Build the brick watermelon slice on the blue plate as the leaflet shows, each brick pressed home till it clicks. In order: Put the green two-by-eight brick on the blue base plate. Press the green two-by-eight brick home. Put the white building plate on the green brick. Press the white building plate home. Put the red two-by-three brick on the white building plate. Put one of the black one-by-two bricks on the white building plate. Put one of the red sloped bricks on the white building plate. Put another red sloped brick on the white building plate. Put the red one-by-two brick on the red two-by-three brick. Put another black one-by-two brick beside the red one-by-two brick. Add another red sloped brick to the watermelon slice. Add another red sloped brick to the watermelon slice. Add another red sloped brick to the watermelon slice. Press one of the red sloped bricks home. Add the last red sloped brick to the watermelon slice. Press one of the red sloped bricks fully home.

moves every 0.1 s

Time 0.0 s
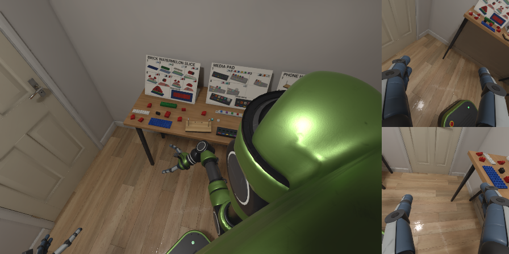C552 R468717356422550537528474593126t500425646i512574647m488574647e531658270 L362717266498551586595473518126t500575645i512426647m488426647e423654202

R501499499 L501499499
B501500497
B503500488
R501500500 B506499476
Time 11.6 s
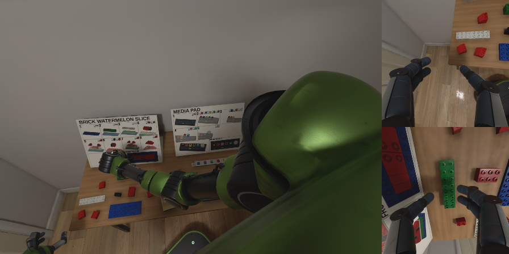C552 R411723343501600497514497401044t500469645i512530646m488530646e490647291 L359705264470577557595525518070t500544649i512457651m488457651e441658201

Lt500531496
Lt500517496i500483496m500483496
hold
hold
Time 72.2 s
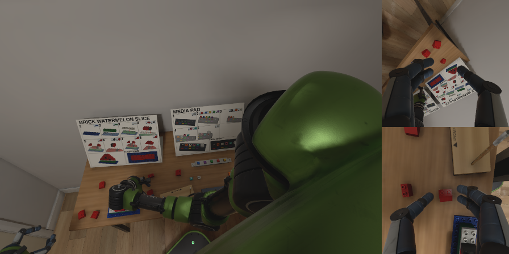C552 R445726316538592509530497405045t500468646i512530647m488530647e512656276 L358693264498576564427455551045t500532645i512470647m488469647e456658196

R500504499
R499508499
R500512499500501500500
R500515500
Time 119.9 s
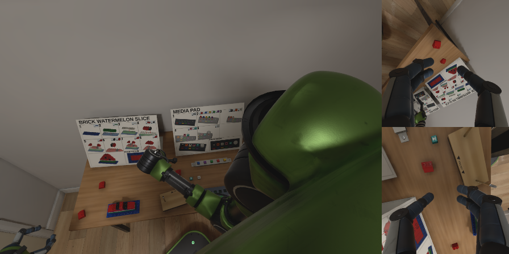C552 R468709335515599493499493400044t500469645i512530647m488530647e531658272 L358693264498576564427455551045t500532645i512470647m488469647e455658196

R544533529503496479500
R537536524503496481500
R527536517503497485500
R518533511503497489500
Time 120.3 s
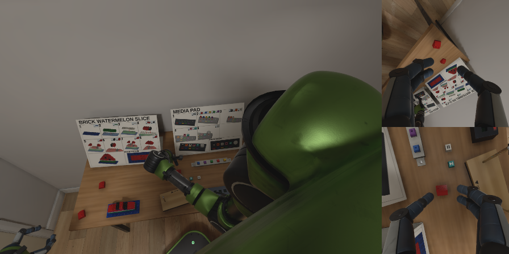C552 R480720342535594497502496400044t500469645i512530647m488530647e529658274 L358693264498577564427455551045t500532645i512470647m488469647e456658196

R510525505502498494500
R505517502501499496500
R502509500
hold
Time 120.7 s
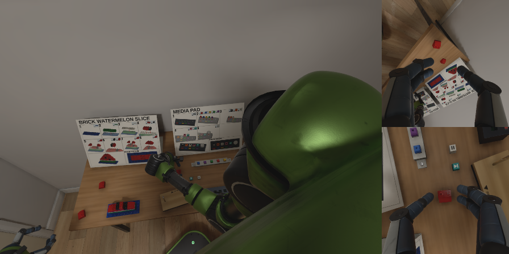C552 R482726344540592498503497400044t500469645i512530647m488530647e527658275 L358693264498576564427455551045t500532645i512470647m488469647e456658196

hold
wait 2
R500501500
R499503501
R498507501
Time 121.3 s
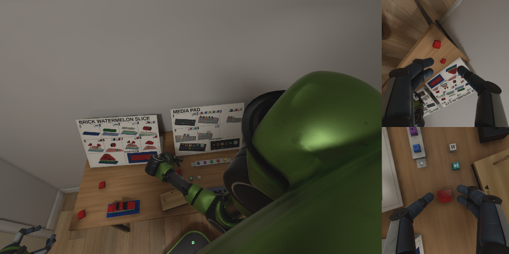C552 R481726344540592498503497400044t500469645i512530647m488530647e527658275 L358693264498576564427455551045t500532645i512470647m488469647e456658196

R498511502
R498515501
R499516501
R500514500
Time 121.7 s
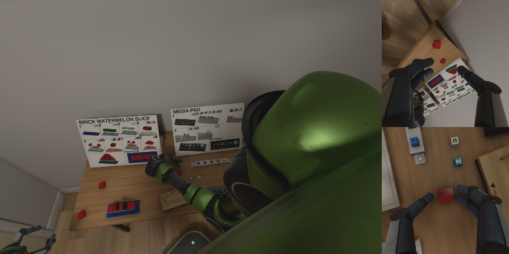C552 R481731344540592498503497400044t500469645i512530647m488530647e525658277 L358693264498576564427455551045t500532645i512470647m488469647e456658196

R501511500
R501507499
hold
hold
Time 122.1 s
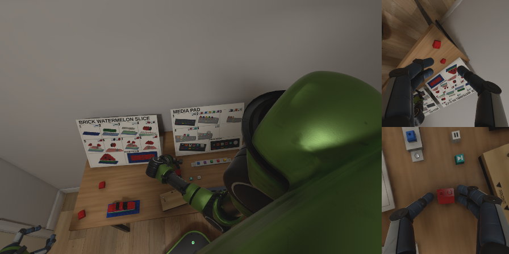C552 R481734344540592498503497400044t500469645i512530647m488529646e525658277 L358693264498576564427455551045t500532645i512470647m488469647e456658196

hold
Rt500504500i500496500m500496500
Rt500505500i500495500m500495500
Ri500495500
Rt500505500i500495500
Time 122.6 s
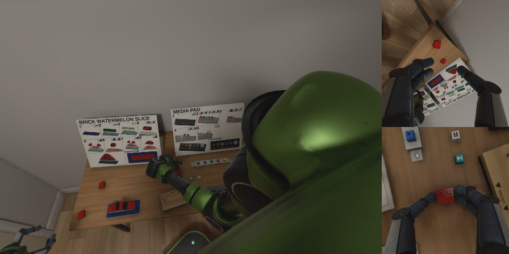C552 R480734344540592498503496400037t500473645i512526647m488528646e525658277 L358693264498576564427455551045t500532645i512470647m488469647e455658196

Rt500505500i500495500m500495500
Ri500495500
Rt500505500i500495500m500495500
Rt500499500i500501500m500495500
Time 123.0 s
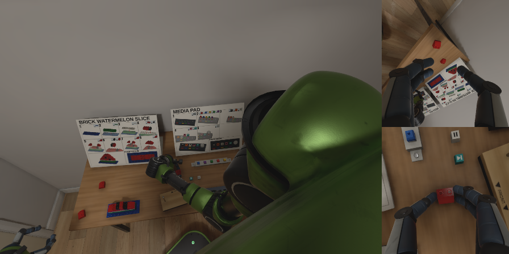C552 R480734344540592498503496400031t500477646i512523647m488526647e525658277 L358693264498576564427455551045t500532645i512470647m488469647e455658196

Rt500499500i500501500m500495500
Rm500495500
Rm500495500
Rm500494500
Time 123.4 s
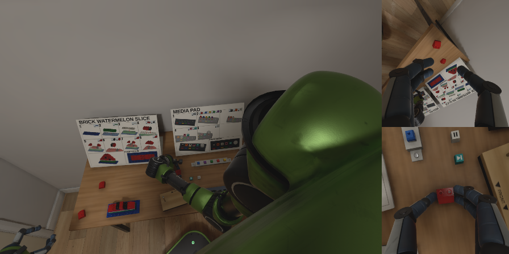C552 R480734344540592498503496400031t500476646i512524647m488524647e525658277 L358693265498576564427455551045t500532645i512470647m488469647e455658196

hold
Rm500494500
Rm500494500
Rm500493500
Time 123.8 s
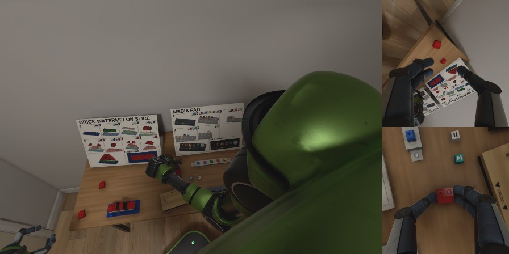C552 R480734344540592498503496400031t500475646i512524647m488523648e525658278 L358693265498576564427455551045t500532645i512470647m488469647e455658196

Rt500501500i500499500m500497499
Rt500509497i500492498m500491497
Rt500518494i500486496m500485495
Rt500523491i500482494m500481493
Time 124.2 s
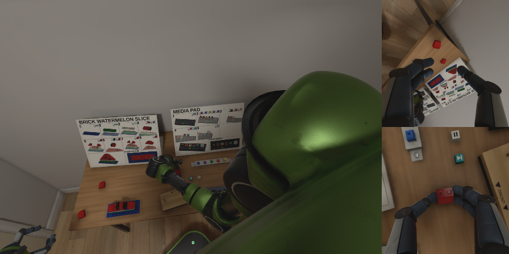C552 R480734344540592498503496400027t500478645i512522647m488522647e525658277 L358693265498576564427455551045t500532645i512470647m488469647e455658196

hold
Rm500480493
Rt500520492i500482494
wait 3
R501500500501500501500
R501497500502502503500
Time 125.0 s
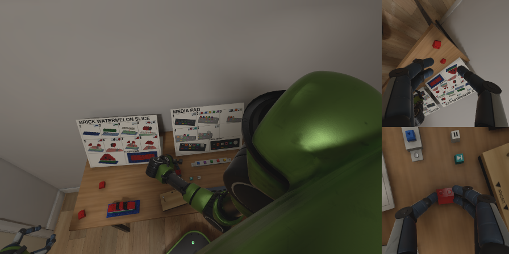C552 R480734344539592498503497400026t500479645i512521647m488521647e525658277 L358693264498576564427455551045t500532645i512470647m488469647e456658196

R501491500503504506500
R501480499504508513500t500518493i500484494m500483494
R500469496506513520500t500514495i500487496m500486496
R498461493506519527500
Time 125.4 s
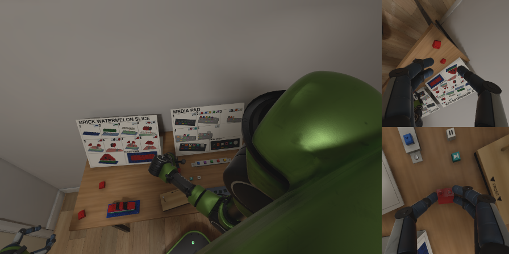C552 R480727344524597500493502400026t500478645i512521647m488521647e530658273 L358693264498576564427455551045t500532645i512470647m488469647e456658196

R495458490505524532500t500515495
R492460488503528534500t500518494i500485495m500484495
R488464486500529535500t500520492i500483494m500482494
R485468485497530534500m500481493
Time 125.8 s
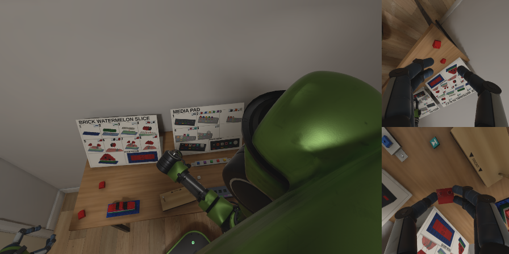C552 R476714340485599502462496407026t500478645i512521646m488521647e539658265 L358693264498576564427455551045t500532645i512470647m488469647e455658196

R483472483494531533500i500482493
R482475481491531532500t500518493i500484494m500483494
R481479480489531530500t500514495i500488496m500486496
R479482479486532529500
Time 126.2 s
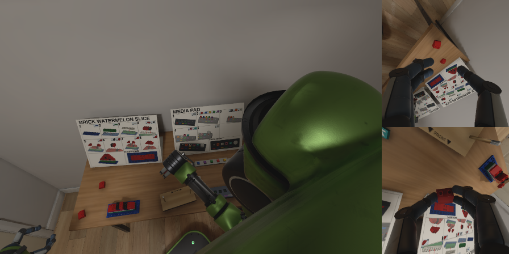C552 R468706334452588504438469427026t500478645i512521646m488521647e545656258 L358693264498576564427455551045t500532645i512470647m488469647e455658196

R478484478484532528500
R476487476481532527500
R475489475479532525500t500517494i500486495m500485495
R473491475476532523500t500519493i500484494m500483494
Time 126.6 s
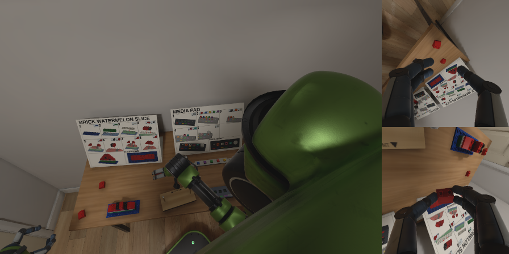C552 R459702327430571510432437463026t500478645i512521646m488521647e549655255 L358693265498576564427455551045t500532645i512470647m488469647e455658196

R472493475474531520500t500521492i500483494m500481494
R471496474472531517500
R470498473470531515500
R469501472468531511500m500482493
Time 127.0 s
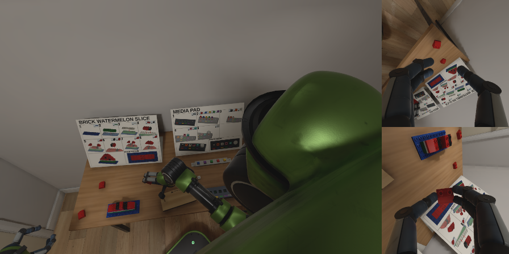C552 R449700318422560517441420510026t500478645i512521646m488521647e550655257 L358693264498576564427455551045t500532645i512470647m488469647e455658196

R468502473467530508500
R467505473466529505500
R467508473465529501500
R467511474465528497500
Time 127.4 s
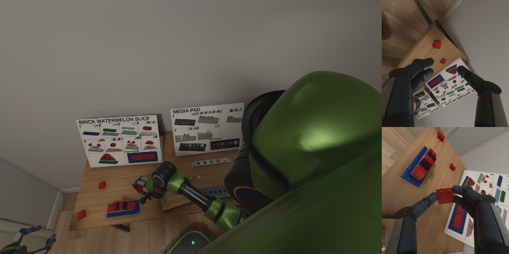C552 R438702310425563520457430558026t500478645i512521646m488521647e547657262 L358693264498577564427455551045t500532645i512470647m488469647e455658196

R468514475465527493500
R469517477465526489500
R471521479466525485500
R474525483468523482500
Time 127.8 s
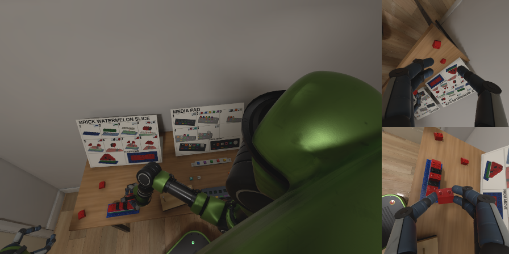C552 R428708302440579513473464590026t500478645i512521646m488521647e536658270 L358693264498577564427455551045t500532645i512470647m488469647e455658196

R478527486471520481500
R485525491477516483500
R490521494483511486500
R495514497490506490500t500518493i500484494m500484494
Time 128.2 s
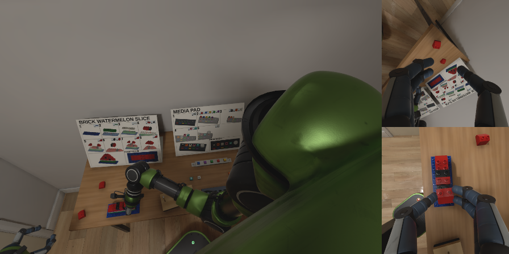C552 R423717299457590501487493599026t500478645i512521646m488521647e523658276 L358693264498577564427455551045t500532645i512470647m488469647e456658196

R498509498494503494500t500514496i500488496m500487496
hold
hold
Rt500515495
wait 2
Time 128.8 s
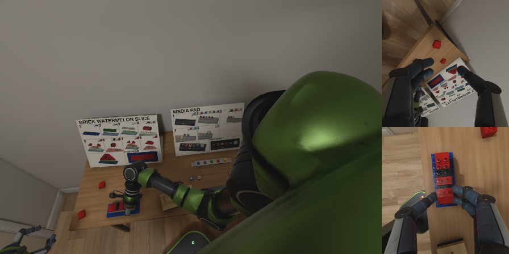C552 R423719298461592498488497599026t500478645i512521646m488521647e519658278 L358693264498576564427455551045t500532645i512470647m488469647e456658196

R498500500502501501500
R495500499504502501500
R495500499
R497501499
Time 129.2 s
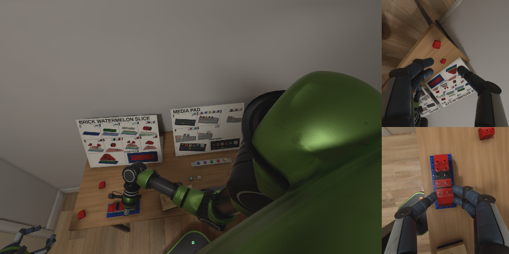C552 R422719298460592501490494599026t500478645i512521646m488521647e519658278 L358693264498576564427455551045t500532645i512470647m488469647e456658196

hold
R501502500
hold
R501502500
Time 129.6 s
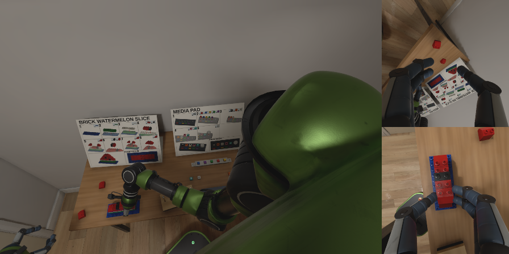C552 R421720298460592502490493599026t500478645i512521646m488521647e519658278 L358693264498576564427455551045t500532645i512470647m488469647e456658196

R501505499
R500507499
R500510499t500516494i500487495m500486495
R499512500t500518494i500485495m500484495
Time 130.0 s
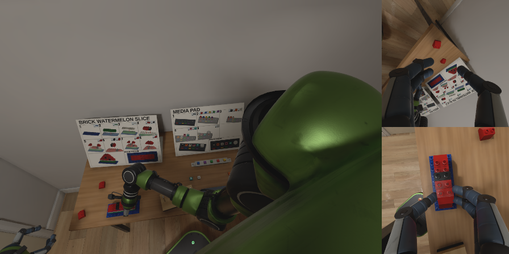C552 R421720299460591502490493599026t500478644i512521646m488521647e518658278 L358693264498576564427454551045t500532645i512470647m488469647e455658196

Rt500519493i500483494m500482494
Rt500520492
R500509500
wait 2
R501504500
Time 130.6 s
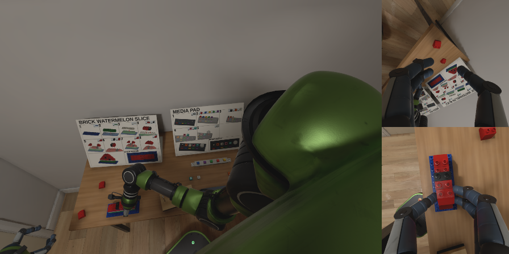C552 R420721299459591502490493599025t500479644i512521646m488521647e518658279 L358693265498576564427454551045t500532645i512470647m488469647e455658197

R501500500
R501498500
R501498500
R501498500
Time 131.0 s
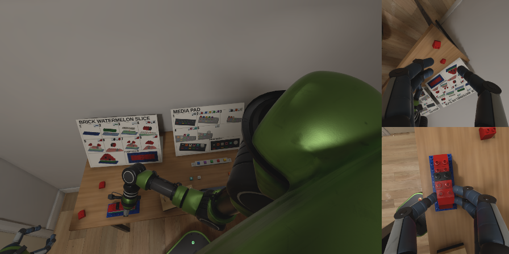C552 R421721298460592502490494599026t500479644i512521646m488521647e519658278 L358693264498577564427455551045t500532645i512470647m488469647e456658196

R501498500t500518494i500485495m500483494
Rt500514496i500488497m500486496
hold
hold
hold
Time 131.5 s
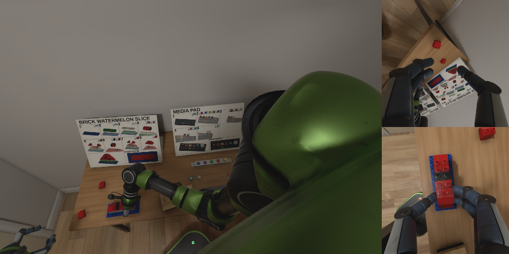C552 R421720298460592502490493599026t500478644i512522646m488521647e519658278 L358693264498576564427455551045t500532645i512470647m488469647e456658196

R501498500500500501500
R501498499
R501498499500500502500
R502499499500500502500
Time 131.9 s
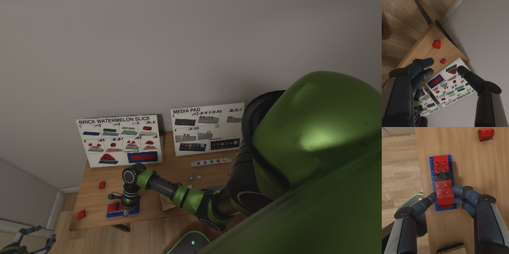C552 R421720298459591502490493599026t500478644i512522646m488521647e519658278 L358693264498576564427455551045t500532645i512470647m488469647e456658196

R502499499
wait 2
R501500499
hold
R501501499499499501500
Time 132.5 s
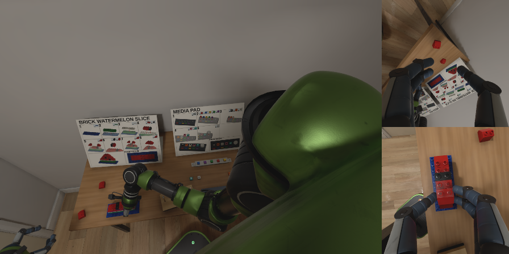C552 R421720298458591502490493599026t500478644i512522646m488521647e520658278 L358693264498576564427455551045t500532645i512470647m488469647e456658196

R501501499
R501502499
R501502499500500500500
R500504499
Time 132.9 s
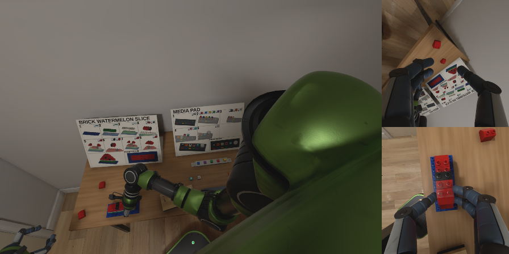C552 R421721298457590501489494599026t500478644i512522646m488521647e520658278 L358693264498576564427455551045t500532645i512470647m488469647e456658196

R500507500
R500509500
R500511500t500517494i500486496m500485495
Rt500519493i500484495m500483495
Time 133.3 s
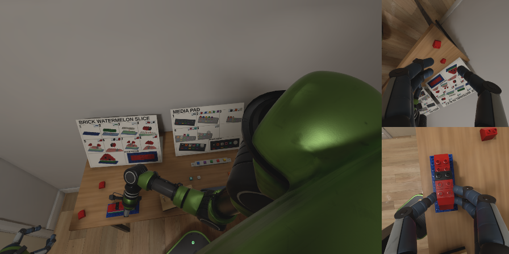C552 R420722298457590501489494599026t500479644i512521646m488521647e519658278 L358693265498576564427454551045t500532645i512470647m488469647e455658196

Rt500521491i500483494m500482493
Rt500521492m500482494
hold
R500507500m500481494
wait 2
R500503500t500510497i500491498m500490498
R501500499t500499500i500499500m500499500
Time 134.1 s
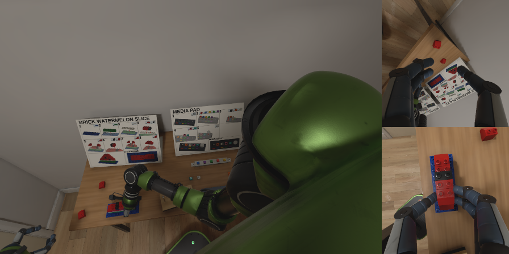C552 R420722298457590501489494599026t500479644i512522646m488521647e519658278 L358693265498576564427454551045t500532645i512470647m488469647e455658197

Rt500499500i500501500m500501500
Rt500498500i500503500m500503500
R501500499t500497500i500504500m500504500
R501498499t500494501i500506500m500507500
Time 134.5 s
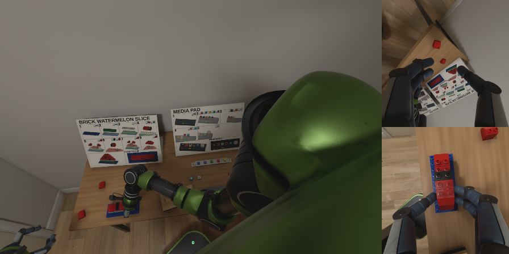C552 R421722298458591501489494599032t500476644i512524646m488524647e520658278 L358693264498577564427455551045t500532645i512470647m488469647e456658196

R501494500t500493501
R502489500501499500500t500495501i500504500
R505478502503497501500
R510468505505494502500
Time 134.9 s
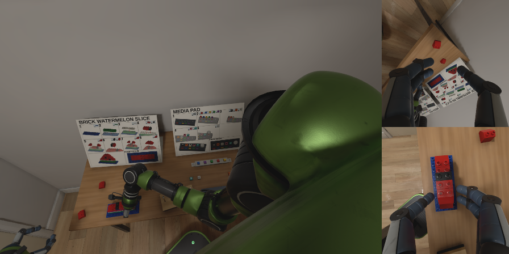C552 R421719298457590501488493599043t500470645i512529646m488530647e520658278 L358693264498576564427455551045t500532645i512470647m488469647e456658196

R519462511509491504500
R528460517512488505500
R537466521515486506500
R543473525517485506500
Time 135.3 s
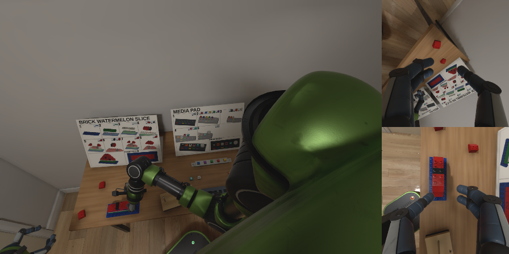C552 R428707303452588507477480595044t500469645i512530646m488530647e527658275 L358693264498576564427455551045t500532645i512470647m488469647e456658196

R548481527518484505500
R552487528519484503500
R556492529518484501500t500499500
R559495530518483500500
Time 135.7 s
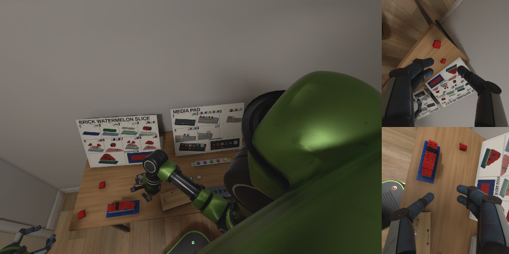C552 R444701312446583515462460583044t500469645i512530646m488530647e537658268 L358693264498576564427455551045t500532645i512470647m488469647e455658196

R562498530517483498500
R564500529516483496500
R566502528514484494500
R566504526513484493500
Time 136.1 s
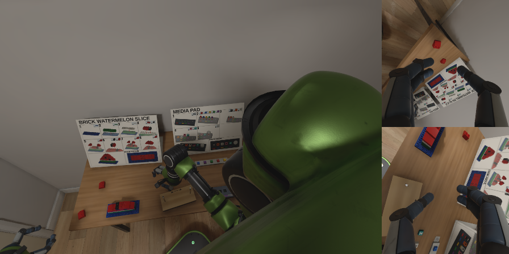C552 R465701322445581519446448566044t500469645i512530646m488530647e542657259 L358693264498576564427455551045t500532645i512470647m488469647e455658196

R567506524511484492500
R568507522509484491500
R569508519507484490500
R569508517506484489500
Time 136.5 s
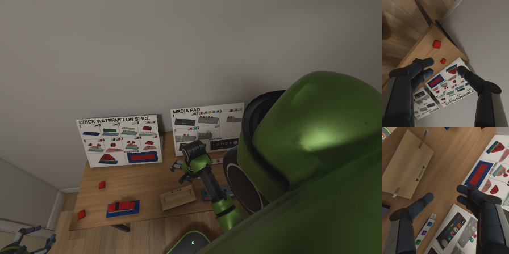C552 R487703330448584517431447549044t500469645i512530646m488530647e541656252 L358693265498576564427455551045t500532645i512470647m488469647e455658196

R569509515504484488500 L501501502498501500500
R570509513503485487500 L501504505495503500500
R570510510501485487500 L502512513490506499500
R571510507499485487500 L504521521485509499500
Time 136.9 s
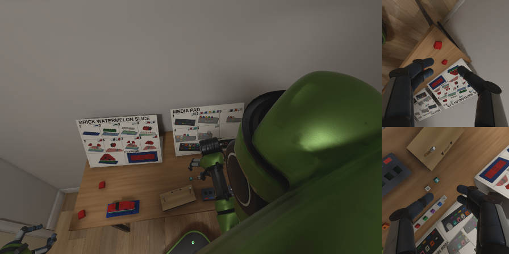C552 R510705335456589512417455533044t500469645i512530646m488530647e535656249 L358694266500579561429457556045t500532645i512470647m488469647e453658197

R571511504497485486500 L504529528482511499500
R570511502496485486500 L505533533480512499500
R570512499495485486500 L505536535479512498500
R570512497494485487500 L506538536479512498500
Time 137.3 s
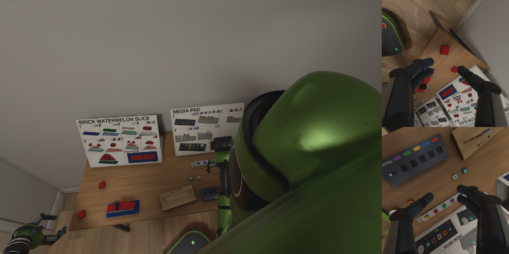C552 R533709335468595502407468519044t500469645i512530646m488530647e530656252 L360705276508591541437473572045t500532645i512470647m488469647e444658201

R570512494492485487500 L506540535479512499500
R570512491491485487500 L506541534479513499500
R570513488490485488500 L505539530481512499500
R569514485489485488500 L504535524484510499500
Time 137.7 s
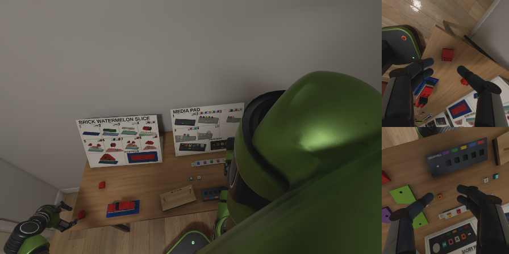C552 R556713332481598488402482506044t500469645i512530646m488530647e527657256 L362719287514598517448493585045t500532645i512470647m488469647e432656211

R567515482488486489500 L503526516489507499500
R566515481487486489500 L502517508493504500500
R561516479487487491500 L502508503
R556517480488487492500 L501503500
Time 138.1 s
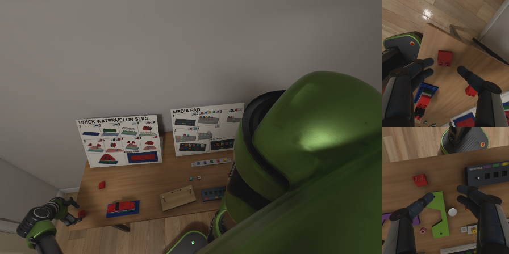C552 R578718326495596473401493492044t500469645i512530646m488530647e526658262 L362727290515599505453503588045t500532645i512470647m488469647e427654217

R546519481490488494500
R536519485491489495500 L500500499500500500500
R523517490494492497500
R513513494496494498500
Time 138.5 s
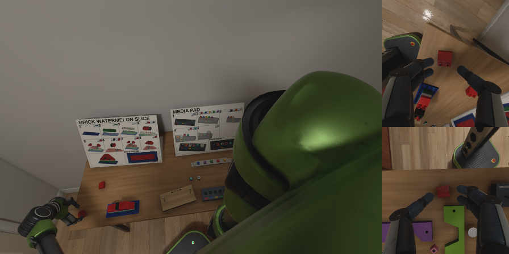C552 R591724320504592462402496480044t500469645i512530646m488530647e527658265 L362727291515599505453503588045t500532645i512470647m488469647e426653217

R506508497
hold
hold
hold
hold
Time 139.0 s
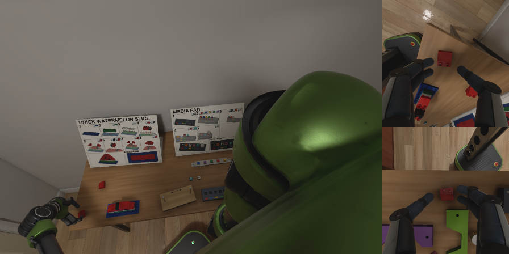C552 R592726320506592461403497478044t500469645i512530646m488530647e527658266 L362727291515599505453503588045t500532645i512470647m488469647e426653217

hold
R500500499
hold
R499500499 L500499498
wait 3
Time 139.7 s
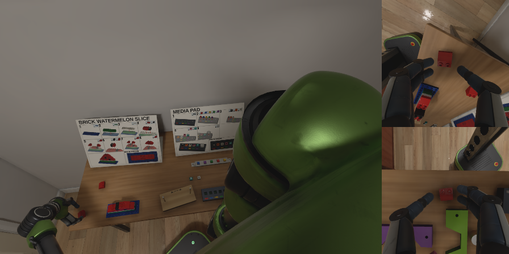C552 R592726320506592461403497478044t500469645i512530646m488530647e527658266 L362727290515599505453503588045t500532645i512470647m488469647e426653217

L501501499
L501504498
L501508498
L501511497
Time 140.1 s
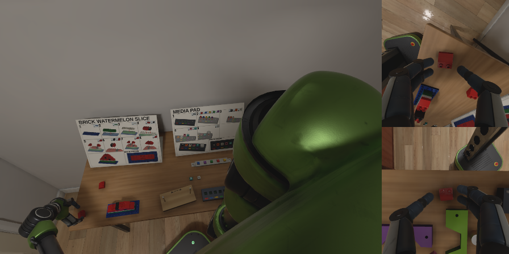C552 R592726320506592461403497478044t500469645i512530646m488530647e527658265 L362729290515599505453503588045t500532645i512470647m488469647e426653217

L501514498
L501516498
L500514499
L500510499
